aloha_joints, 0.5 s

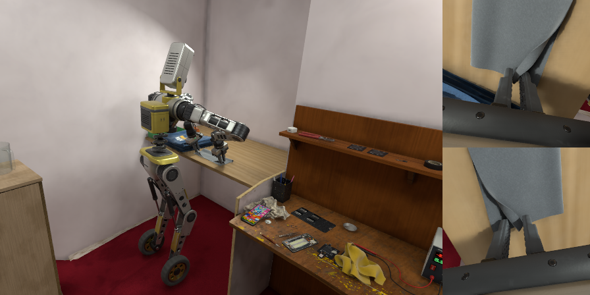R joints 66 68 -106 140 31 -66 -9, 312 -208 852, 37 9 -93, 92 9 37, 20. L joints 90 15 -127 131 44 -76 45, 295 59 851, 37 -1 -93, -92 -9 -37, 12. Torso joints 443. Base. Camera -772 -1416 1492, 63 71 -32, 76 -65 6
[1.566, 0.259, -2.220, 2.293, 0.767, -1.323, 0.787, 0.11, 1.155, 1.180, -1.859, 2.437, 0.548, -1.148, -0.162, 0.18, 0.443, 0.000, 0.000, 0.000]

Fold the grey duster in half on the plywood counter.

[1.584, 0.277, -2.215, 2.286, 0.777, -1.305, 0.761, 0.28, 1.176, 1.168, -1.842, 2.419, 0.591, -1.149, -0.183, 0.28, 0.443, 0.000, 0.000, 0.000]
